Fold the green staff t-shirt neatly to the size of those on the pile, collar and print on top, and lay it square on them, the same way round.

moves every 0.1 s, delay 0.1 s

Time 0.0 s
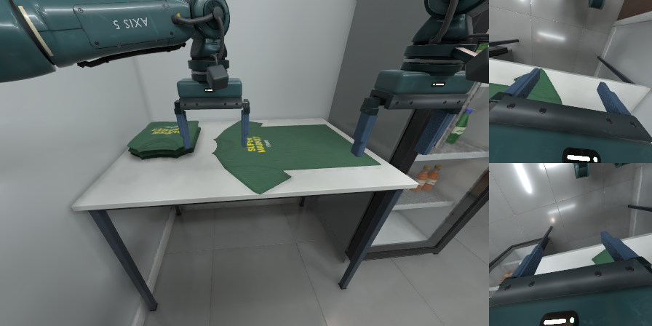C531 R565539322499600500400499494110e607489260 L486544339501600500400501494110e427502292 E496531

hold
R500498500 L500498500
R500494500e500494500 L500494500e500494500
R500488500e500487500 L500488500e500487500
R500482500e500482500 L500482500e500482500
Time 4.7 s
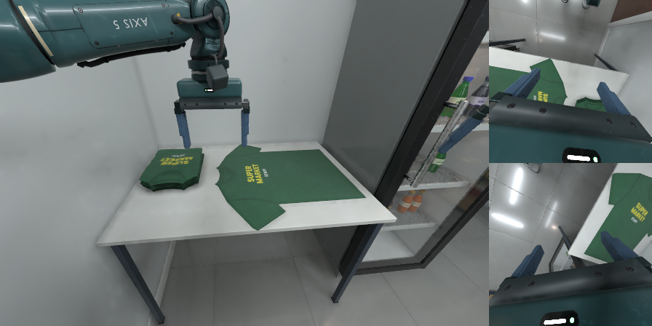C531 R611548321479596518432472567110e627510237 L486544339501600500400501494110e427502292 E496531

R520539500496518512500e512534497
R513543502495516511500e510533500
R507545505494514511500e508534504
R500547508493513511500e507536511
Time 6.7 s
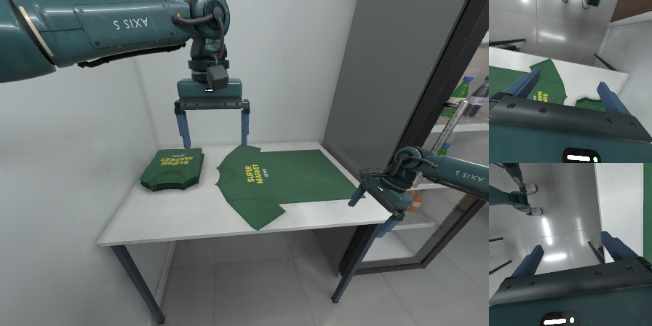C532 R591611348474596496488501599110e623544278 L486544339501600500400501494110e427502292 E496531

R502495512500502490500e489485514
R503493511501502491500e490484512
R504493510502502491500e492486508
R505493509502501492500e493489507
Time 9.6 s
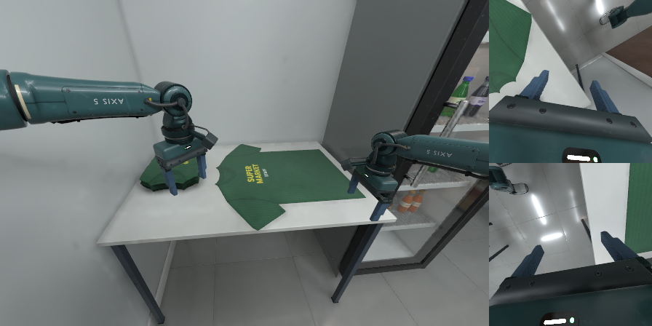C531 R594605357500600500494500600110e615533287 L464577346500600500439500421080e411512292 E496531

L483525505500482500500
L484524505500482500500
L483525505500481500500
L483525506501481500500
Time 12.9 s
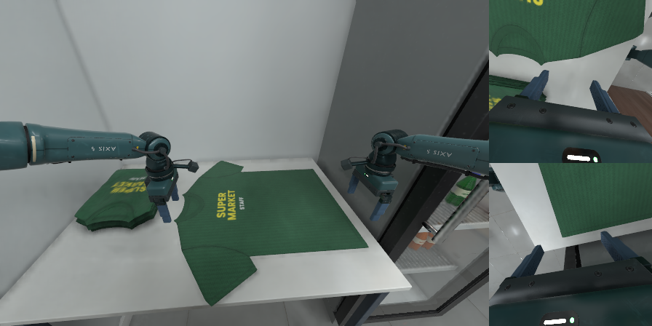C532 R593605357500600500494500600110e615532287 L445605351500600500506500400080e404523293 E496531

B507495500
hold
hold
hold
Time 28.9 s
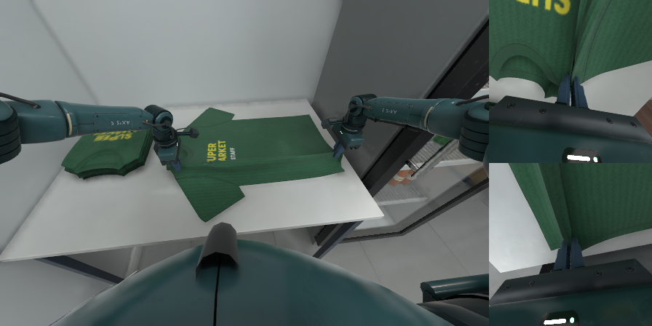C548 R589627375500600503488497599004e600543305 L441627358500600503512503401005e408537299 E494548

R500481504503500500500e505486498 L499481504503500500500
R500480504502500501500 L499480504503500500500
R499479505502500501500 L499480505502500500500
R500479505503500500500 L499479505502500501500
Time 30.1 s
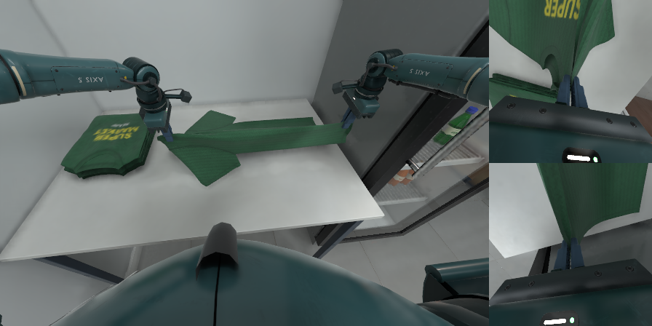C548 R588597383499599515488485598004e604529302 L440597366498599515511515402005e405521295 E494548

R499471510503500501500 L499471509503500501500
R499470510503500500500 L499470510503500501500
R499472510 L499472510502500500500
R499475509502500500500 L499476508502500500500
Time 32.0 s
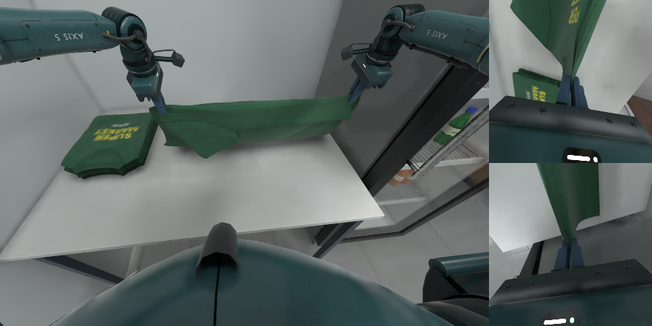C548 R588577390498598521488479597004e600522304 L440577373498598521511521403005e407514294 E494548

R501506496501500500500 L500506495501500501500
R501508494 L501508494
R502510492502500500500 L501510492502500500500e494496495
R501511490 L501511490502500500500e492497494
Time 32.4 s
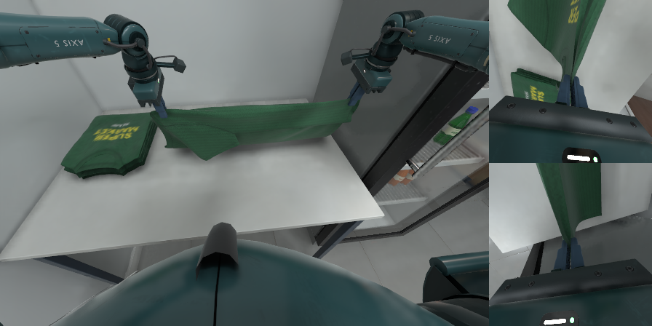C548 R588580388498598522488478597004e602522302 L440580370497598522511522403005e406514293 E494548

R501512489502500500500 L501511489502500500500e491499494
R501512488502500501500 L501513489502500500500
R502512488502500501500 L501513488502500500500
R502513487502500500500 L502513487502500500500
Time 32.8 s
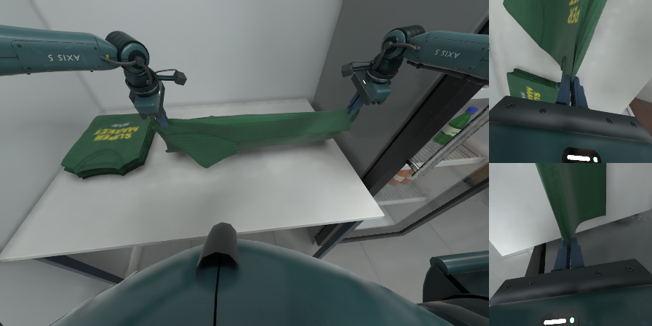C548 R588585383497597525488475596004e608523297 L440586366497597525511525404005e402513291 E494548

R502513486502500500500 L501513486502500501500
R502513485503500500500 L501513485502500501500
R502514484 L502513485503500500500
R502514484502500501500 L502513484
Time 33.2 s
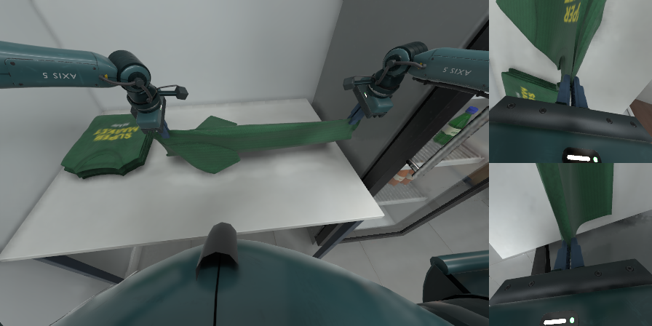C548 R589591377497596528488472595004e614525292 L441591359496596528511528405005e399514289 E494548

R502514484502500501500 L502514483502500500500
R502514483502500500500 L502514483502500500500e489508494
R502514483503500500500 L501513483502500501500e489511495
R502514483 L501514483502500501500e491508495
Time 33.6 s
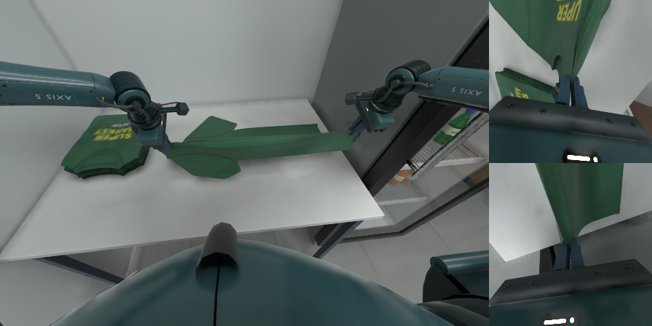C548 R590597370497595531489469594004e619527286 L442597352497595531511531406005e395515286 E494548

R503514482502500500500 L502514483503500500500
R503514483502500500500 L502514483503500500500e491509495
R502514483502500501500 L502514483e491514496
R501514484503500501500 L501514484502500501500e493512497
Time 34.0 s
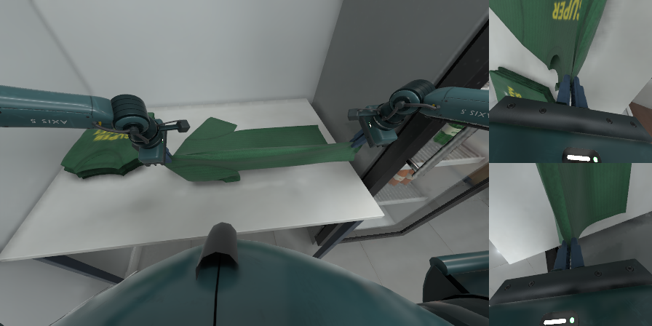C548 R591603362496594534489466593004e624530279 L443603345496594534510535407005e391519284 E494548

R502514484 L501514485502500501500
R502513485502501500500 L502514485503500500500
R502513486502501500500 L502514485
R502514486502500500500 L501513486502500500500
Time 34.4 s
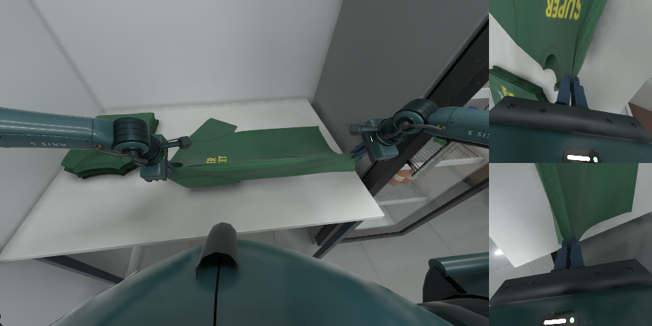C548 R592609355496593537489462592004e627533273 L444610338496593537510538408005e388523283 E494548

R502513486502500500500 L501513486502500501500e494512497
R502514486502500500500 L502514486502500501500e495518498
R501513486502500500500 L502513487502500500500e495517497
R501513486502500501500 L501513487502499500500e495512497
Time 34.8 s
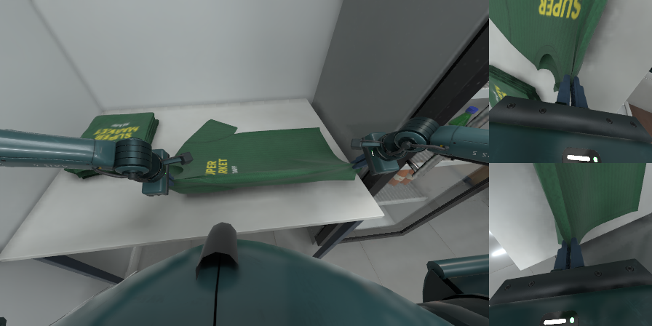C548 R592615349496592540489460591004e629536268 L444615332495592540510540409005e387529282 E494548

R502513486502500501500 L501513486502500500500e499511499
R502513486502500500500e504507488 L502513486503500501500e498509501
R501513487503500500500 L501513487
R502514487 L502513487502500500500
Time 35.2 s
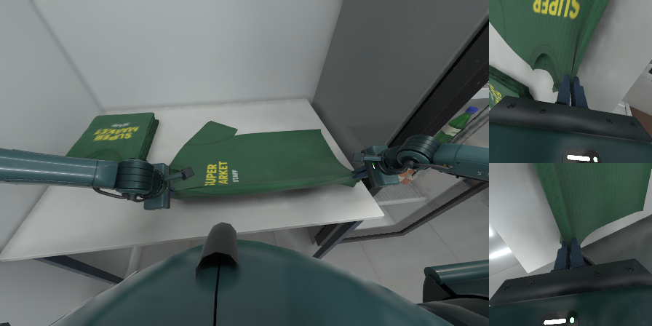C548 R593621343495590543490457590004e631538263 L445621326495590543510543410005e385533281 E494548

R502512488502500500500 L501513487502500500500
R502513487502500500500 L501513487502500500500
R501513487502500500500 L501513487502500500500e499516497
R501513487502500501500 L502513487502500501500e497521495
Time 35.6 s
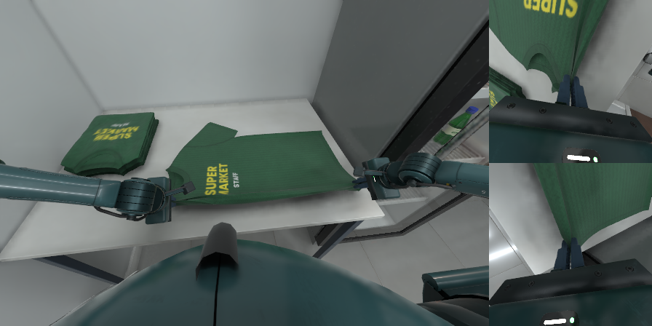C548 R594627338495589545490454588004e632539259 L446627321495589545510546412005e385538281 E494548

R502513488502500500500 L502513488503500501500
R502513488502500500500 L501513488
R501512489502500500500 L501512489502500500500
R501510491502500500500 L501510491
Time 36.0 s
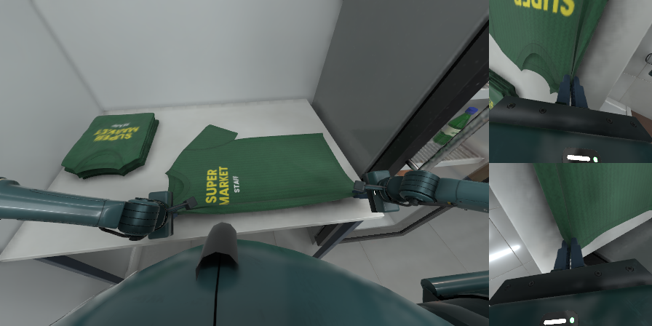C548 R594633333494588548490452587004e633540257 L446633315494588548510548413005e384547279 E494548

R501507493 L501507493501500500500
R501505495501500501500 L500505495501500500500
L500503497
R500501499
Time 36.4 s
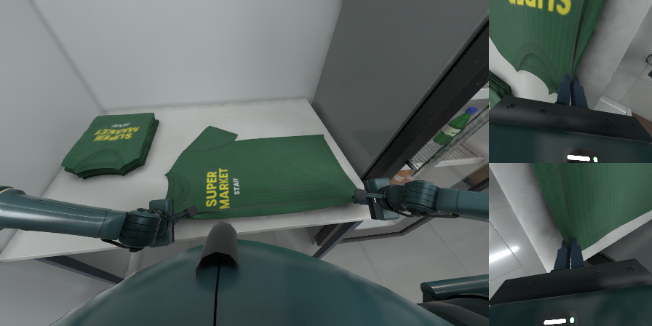C548 R594636330494587549490450586004e633541256 L447636313494587550510550414005e385550279 E494548

R500500500
hold
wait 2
R500499500500500500521 L500500500500500500520
L500499500
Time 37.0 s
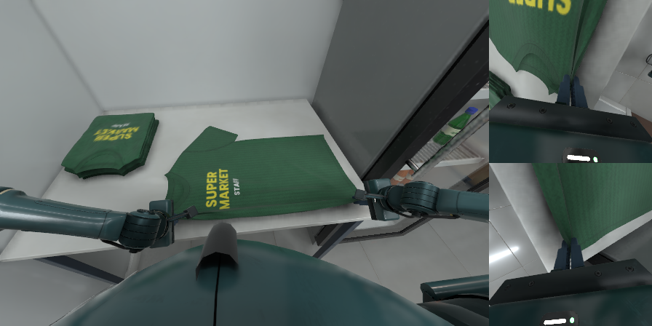C548 R594636330494587549490450586007e633541256 L447636313494587549510550414006e385550279 E494548

R500499500
R500499500 L500499500
L500499500
R500499500 L500498500
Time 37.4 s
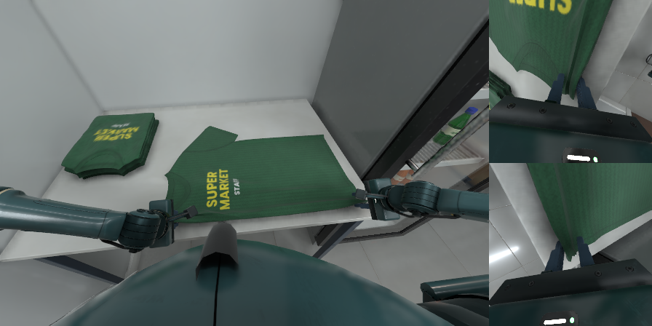C548 R595635330494587549490450586025e633541255 L447635313494587549510550414025e385550279 E494548

R500498500
R500498499 L500498499
R500496497 L500495497
R500492494 L501492494
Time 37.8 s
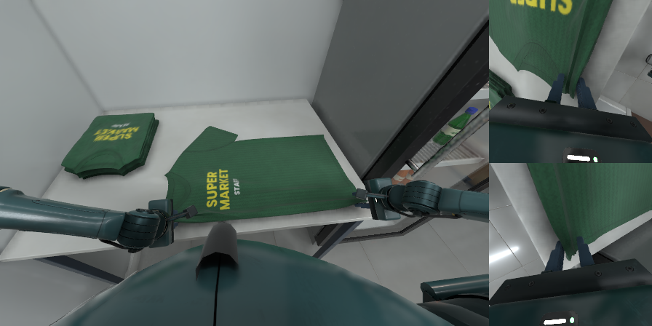C548 R594635329494587549490450586025e633541255 L447635312494587549510550414025e384550279 E494548

R501487491 L501488491
R501484490 L501485490
R501483491 L501483491
R500483494500500500525 L500482494500500500525
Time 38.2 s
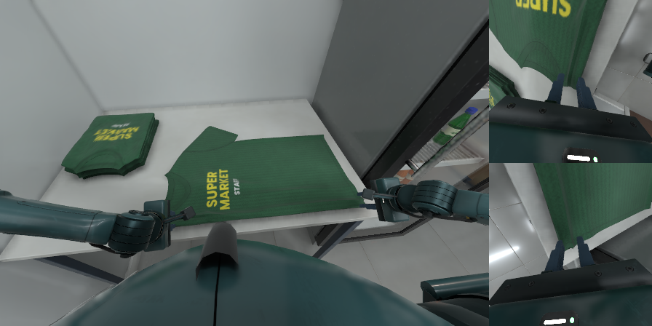C548 R595629326494587549490450586025e634540248 L447629308494587549510550414025e383548277 E494548

R500482499497500499500 L500482500497500500500
R500481505494500499500 L500482505494500500500e498479502
R499481511492500499500 L499481511492500499500
R499481515492500499500 L499480515492500499500
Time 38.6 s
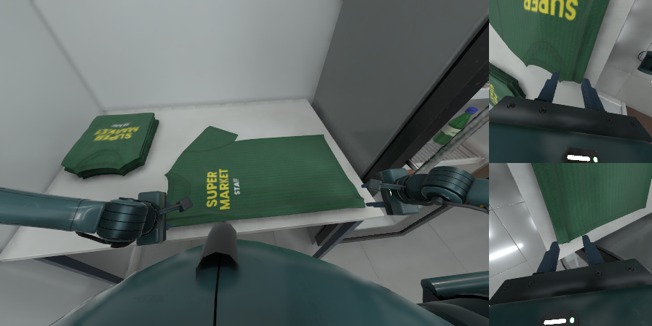C548 R595620326495589545490455589049e634539244 L447621309495589545510545411049e381542276 E494548

R499482518492500499500 L499482518492500499500
R498486519492500499500 L499486518492500499500
R498490519493500499500 L499490519493500499500
R498492519495500499500 L499492519494500499500
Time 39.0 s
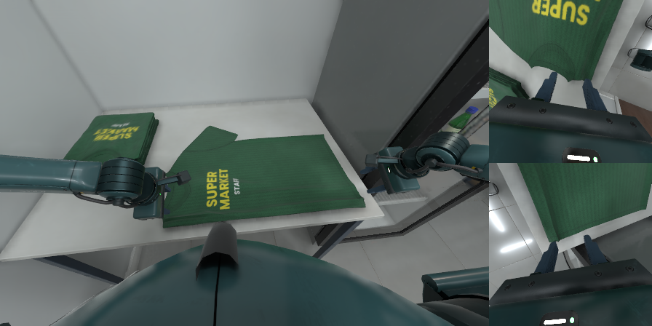C548 R594613334496594534489466593050e633539252 L446613317496594534511534407050e382534277 E494548

R498493519495500500500 L498494519495500499500
R498494520495500500500 L498494519495500499500
R498495520495500499500 L498495520495500500500
R498495521495500499500 L498495521495500500500
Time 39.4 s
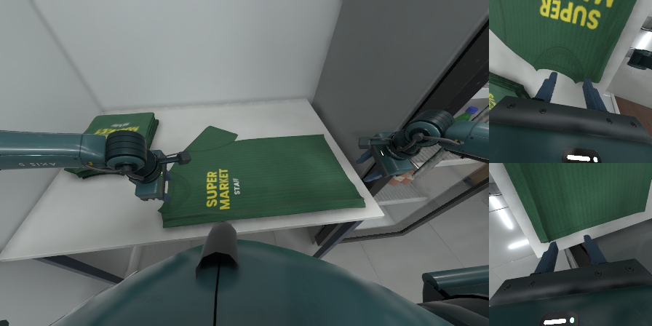C548 R593611342497596526489474596050e631538263 L446611325497597526511526404050e383531279 E494548

R498495522495500499500 L497495522495500499500
R498496523495500499500 L497495522495500499500e509495509
R498496523495500499500 L497496523495500500500
R498496524495500499500 L497496524495500500500
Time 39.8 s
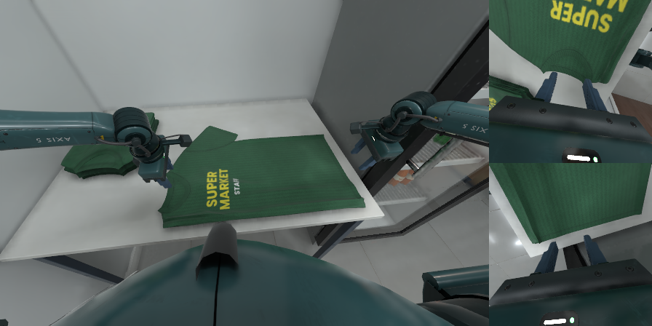C548 R592609352498598519489481598050e627537275 L445609335498598519511519402050e387530282 E494548

R497497525495500499500 L497497524495500499500
R497497525495500500500 L497497525495500499500
R497497526496500500500 L496498526495500500500
R496497527496500499500 L496497527496500500500
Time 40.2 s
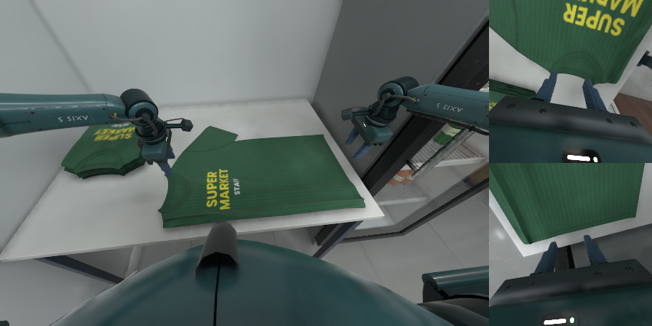C548 R591607362498599511489489599050e620536286 L443607345499599511512511401050e392530287 E494548

R496498528495500499500 L496498528495500499500
R496498529495500499500 L496498529495500499500
R496499530495500499500 L497499529495500500500
R496499529496500499500 L497500528496500500500
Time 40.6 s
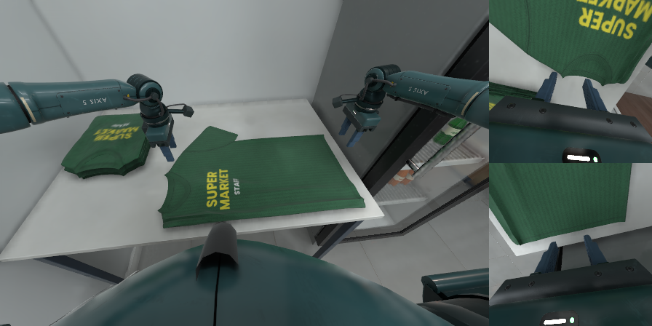C548 R589607375499600503489497599050e608537299 L442607357500600503511503401050e400532294 E494548

R498500518 L498500518
L498500506
R501499500500500500500 L499498500500500500500
L500499500
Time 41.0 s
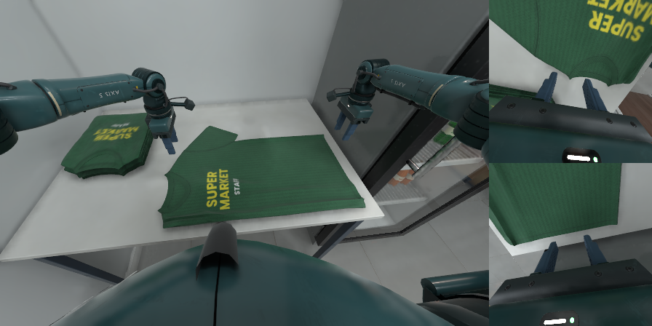C548 R589607381500600500489500599050e597539307 L441607364500600500511500401050e407535298 E494548

hold
hold
R502500498 L501500499
R503500497 L502500498 B501501501
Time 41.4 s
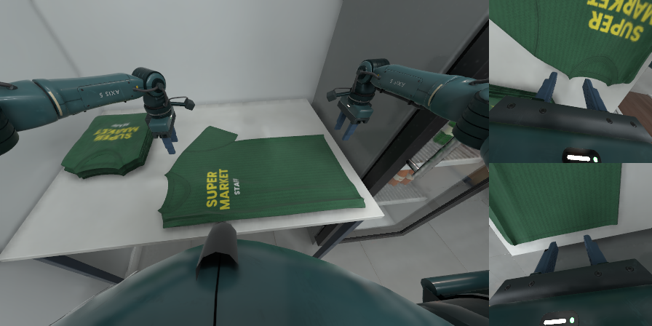C548 R589607381500600500488500599050e597539307 L441607364500600500511500401050e407535298 E494548

R505500496 L503500498 B503503502
R505500495 L505500497 B505504503
R507500493500501500500 L507500496500501500500 B506504503
R509500492 L509500495 B507504503
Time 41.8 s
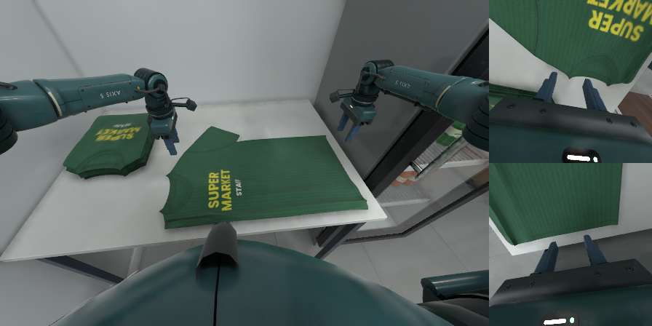C548 R591607379500600500489500599050e600539305 L443607362500600500511500401050e408535298 E494548

R512500490500501500500 L510500494500501500500 B508505504
R511500489500501500500 L511500493 B509506505
R512500487 L512500493500501500500 B510506505
R514500486500501500500 L513500492500501500500 B511507506
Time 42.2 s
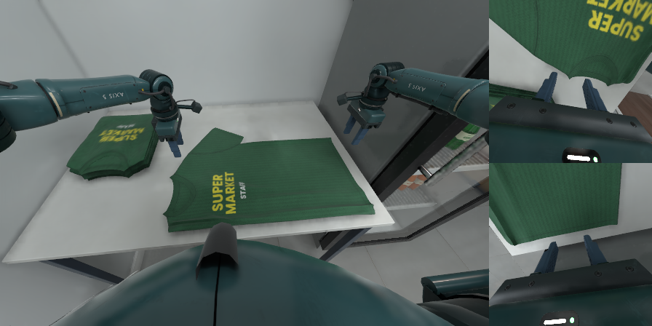C548 R595607374500600500490500600050e606538301 L447607360500600500510500400050e408534298 E494548

R515501485 L515500491500501500500 B511507506
R515500484500502500500 L515501491500502500500 B512508507
R516500483 L515501490e503495501 B513508507
R517500482 L516500490500501500500 B514509507
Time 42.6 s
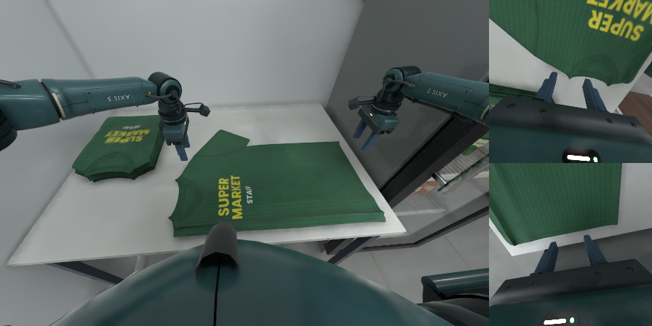C548 R602607368500600501492499600050e613538294 L454607356500600500508500400050e409533298 E494548

R517500482499501500500 L517500489500501500500 B514509507
R517500482499502500500 L517500489500502500500 B514509507
R517500481500502500500 L517500489 B514509508
R517500481 L517500489500501500500 B514509508
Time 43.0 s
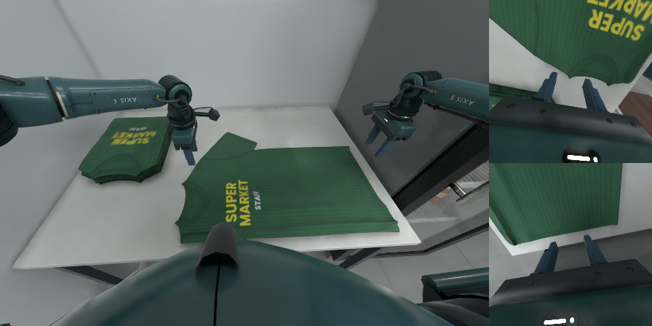C548 R609607360500600500494500600050e620537287 L461607351499600500505500400050e410531299 E494548

R517500482500501500500 L516500489500501499500 B514509507
R517500482500502500500 L516500489500502499500 B514509507
R515500482 L516500489 B513509507
R515500483499501500500 L515500489500501500500 B513508507
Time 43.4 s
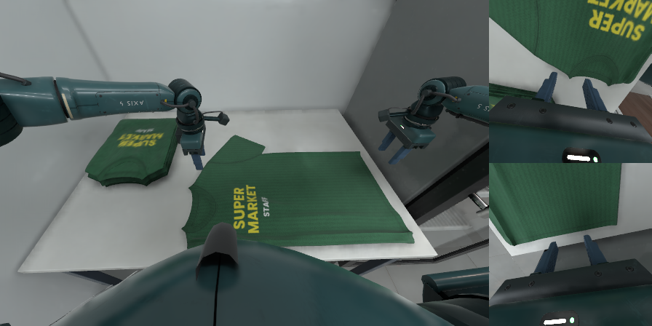C548 R617607352500600501496499600050e625537278 L468607346500600500504500400050e412531299 E494548

R514500483499501500500 L514500490500501500500 B512508506
R514501484500501500500 L513500491 B511507506
R512500486500501500500 L512500491500501500500 B510507506
R511500487500501500500 L511499491 B510506506
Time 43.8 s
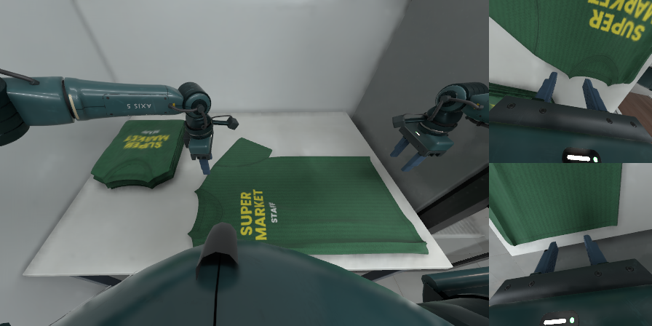C548 R623607345500600500498500600050e629537271 L474607342500600500502500400050e414531300 E494548

R510500488500501500500 L510500493500501500500 B509506505
R509501490 L508500495 B508505504
R507500491 L508500494500501500500 B507504503
R506500493500501500500 L506500495 B505503502
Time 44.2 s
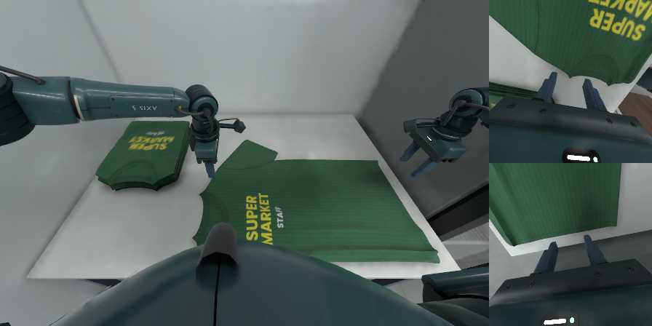C548 R627607340500600500499500600050e630538266 L478607339500600500501500400050e416530301 E494548

R505500495 L505500497 B504503502
R503500496 L503500498
R501500498 L501500499
R501500499
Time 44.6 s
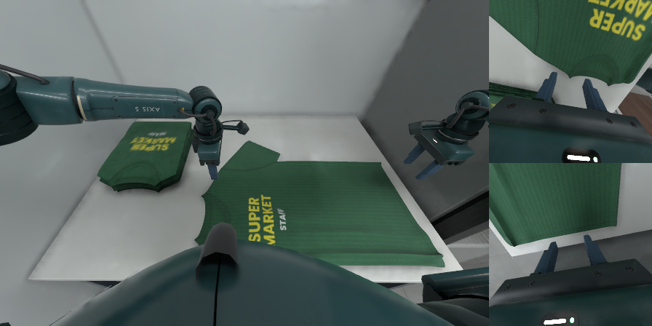C548 R628606338500600500500500600050e631538264 L480607338500600500500500400050e416530302 E494548

hold
L500500500
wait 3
R500499500 L500499500
Re500506499 Le499503499
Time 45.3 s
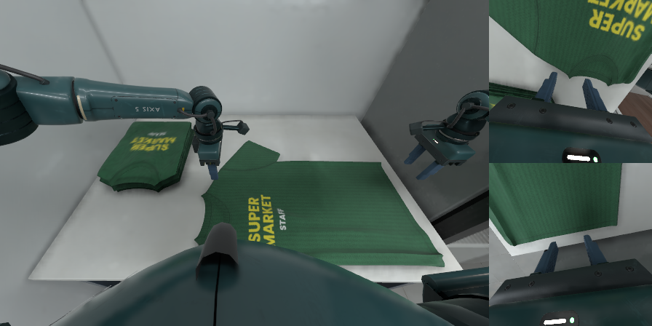C548 R629606338500600500500500600050e631538264 L480607338500600500500500400050e416530302 E494548

Re501511498 Le499506499
Re501515498 Le498508498
Re501515498 Le498508498
Re500516498 Le499509498
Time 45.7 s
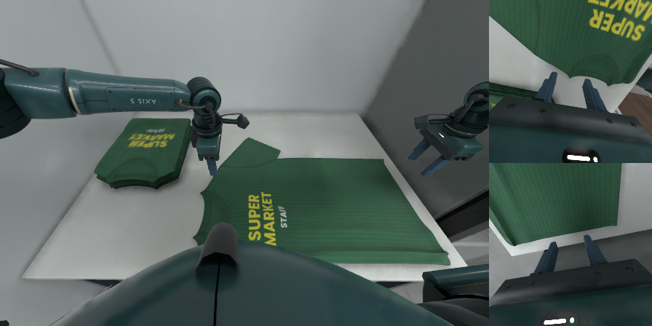C548 R628601338500600500500500600050e631536263 L480601338500600500501500400050e416527301 E494548

Re500515499 Le499508498
Re500514499 Le499508499
R500501500e500510500 L500500500e499506499
Re500507500 L500501500e500504499
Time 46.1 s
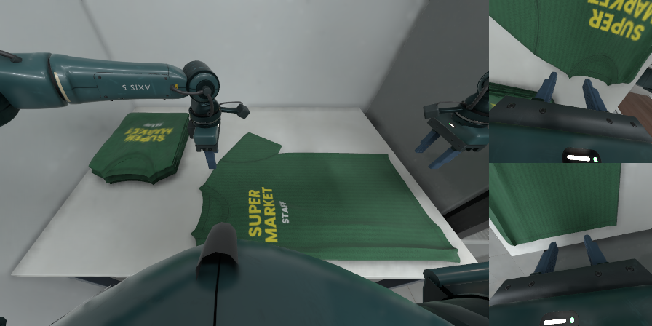C548 R628594338500600500500500600050e631536262 L480594338500600500500500400050e415524301 E494548

hold
hold
R500500500
hold
